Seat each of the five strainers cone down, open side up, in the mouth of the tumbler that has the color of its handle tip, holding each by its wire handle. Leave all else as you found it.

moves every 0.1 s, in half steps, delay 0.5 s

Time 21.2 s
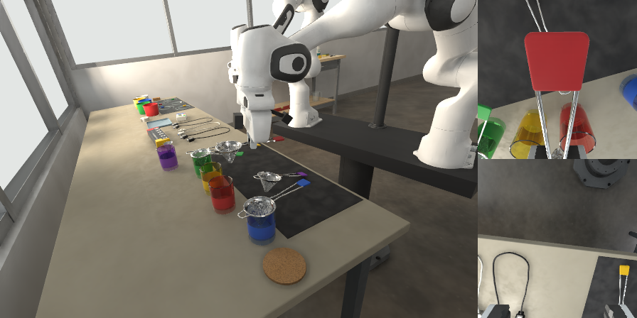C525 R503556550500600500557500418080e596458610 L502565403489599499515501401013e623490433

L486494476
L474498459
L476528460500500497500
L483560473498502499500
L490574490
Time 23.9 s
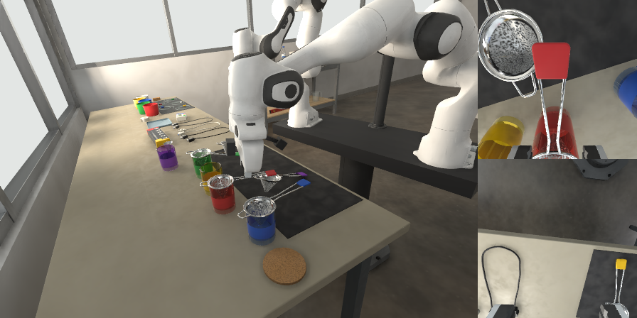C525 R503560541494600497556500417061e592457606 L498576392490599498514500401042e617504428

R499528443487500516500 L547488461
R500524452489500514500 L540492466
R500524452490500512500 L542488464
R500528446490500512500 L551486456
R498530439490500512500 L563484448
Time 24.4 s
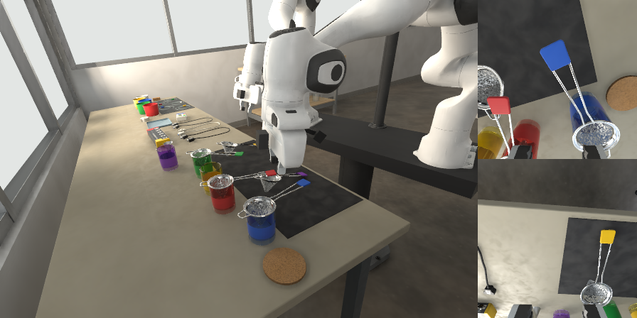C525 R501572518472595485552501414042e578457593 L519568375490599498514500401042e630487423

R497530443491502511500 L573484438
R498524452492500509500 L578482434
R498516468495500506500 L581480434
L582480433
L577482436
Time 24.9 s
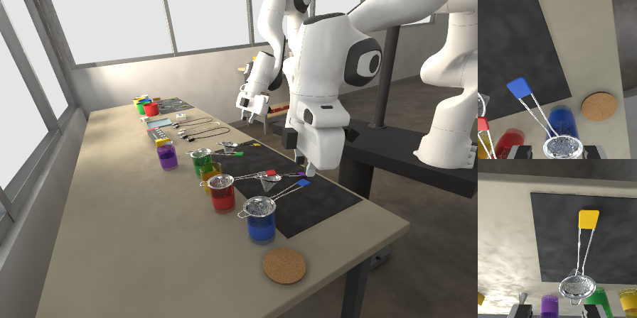C525 R502579503459588477550501414042e563461586 L532565365490599498514500401042e637481422

L572482439
L561486449
L550488460
R500500500 L529492477
L510498490
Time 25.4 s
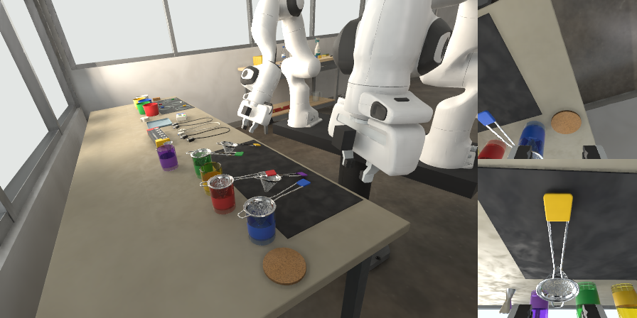C525 R501584492452584473549500413042e555466579 L555559345490599498514500401042e649474419

L501500498
hold
hold
R495516496
R488542493500500497500
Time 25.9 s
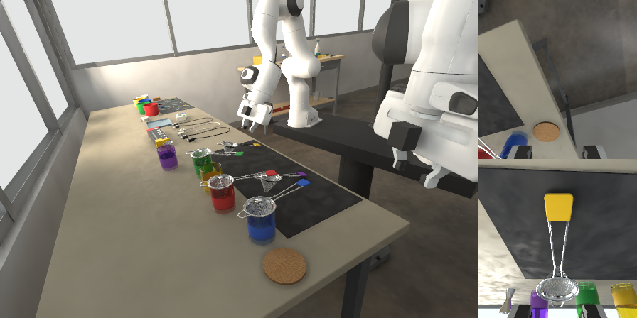C525 R501584492453584473549500413042e555466579 L568556335490599499514500401042e653473418

R485562490501500496500
R483564489503500497500
R488554490501500498500
R489540494500500500460
R494520498500500500460
R497508497500500500460
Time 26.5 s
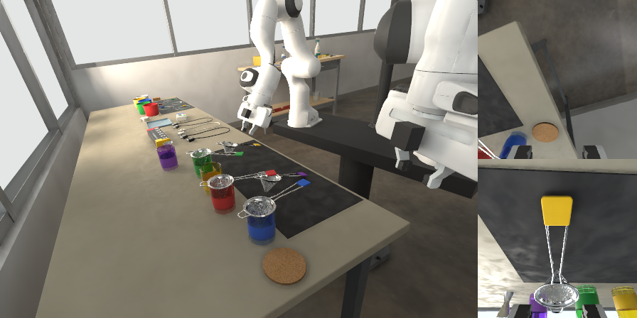C525 R500588491453584473549499413042e551468577 L568556335490599498514500401042e653473418

hold
R500502500500500500460
hold
hold
hold
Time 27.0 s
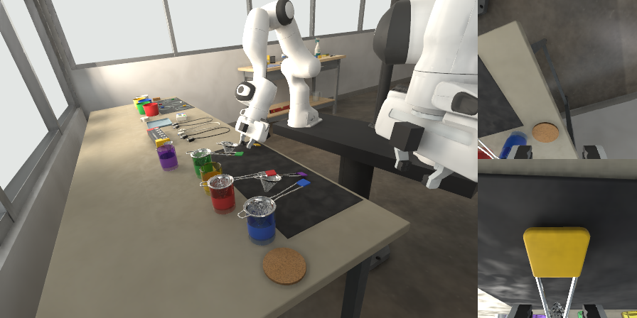C525 R497601489455585474549499413042e542476571 L568556335490599498514500401042e653473418

hold
R500476500
R500450497
R495428481501502496500
R490422464503506493500
R486420448505510491500
R484422436504510488500
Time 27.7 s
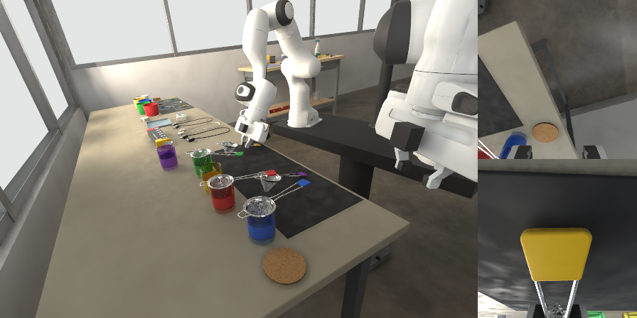C525 R496601489455585474549499413016e542476571 L568556335490599498514500401042e653473418

R482428429507512485500e493504499
R483434425507512482500 L500500500
R484444418505512484500
R482454414507512485500
R482468414506510487500
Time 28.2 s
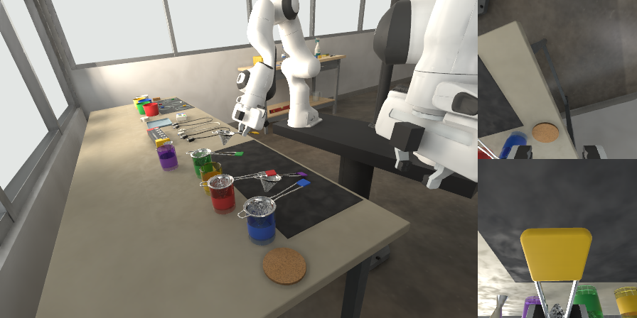C525 R495583482458588478546499411016e549470575 L568556335490599498514500401042e653473418

R481480418503508490500
R484492431502506494500
R488498447503504497500
R494500472
hold
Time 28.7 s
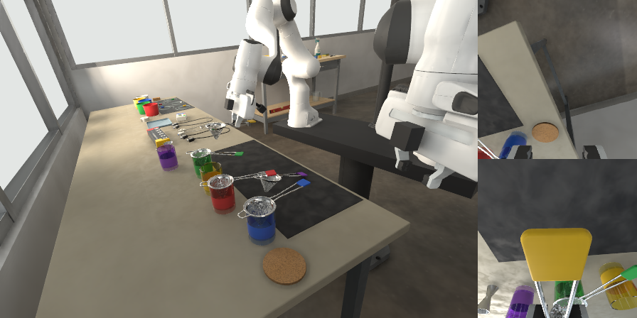C525 R489566459473596489535500406016e542478567 L568556335490599498514500401042e653473418

hold
hold
hold
hold
hold
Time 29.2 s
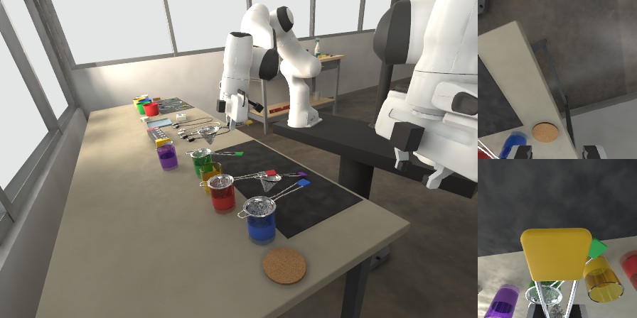C525 R486564445478597493531500405016e538487558 L568556335490599498514500401042e653473418

R499500502
hold
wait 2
R500504474
R501510447
R506520423501502498500
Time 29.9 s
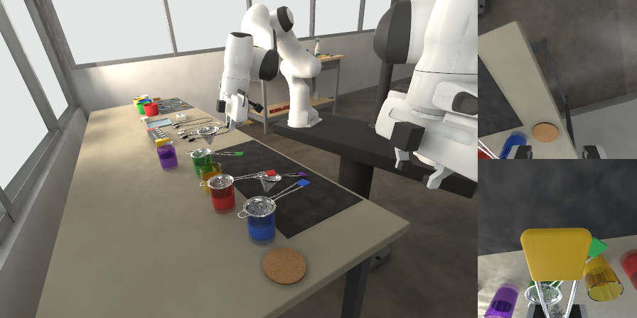C525 R486564445477597493531500405016e538487558 L568556335490599498514500401042e653473418

R505522414 L500500500
R505534420499500502500
R504544434
R502552456
R503556474499500502500 L500500500
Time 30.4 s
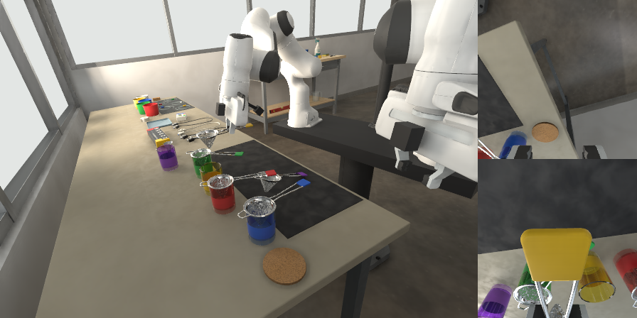C525 R486566438478597493531500405016e538492554 L568556335490599498514500401042e653473418

R500550490
R500540497
R498528499
R500520500500500500511
R501512498
